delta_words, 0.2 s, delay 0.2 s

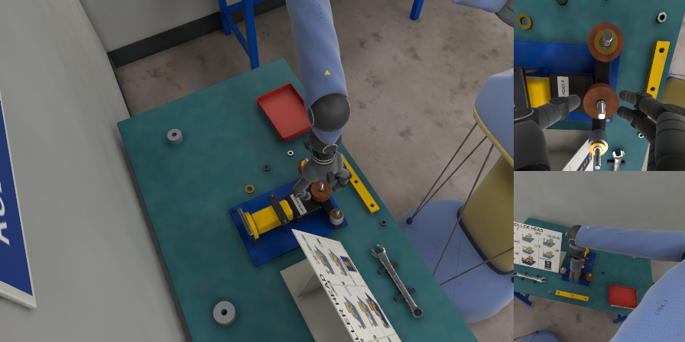R 90 1093 574, 0 100 0, 91 0 41, 62, tips 0 -43 170, 15 42 171, -15 41 171. Base. Camera 1182, -7 86 51, 100 8 0

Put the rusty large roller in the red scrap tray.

R down 10 tipaway 0 close 13t500505491i500492489m500492489 B500500500
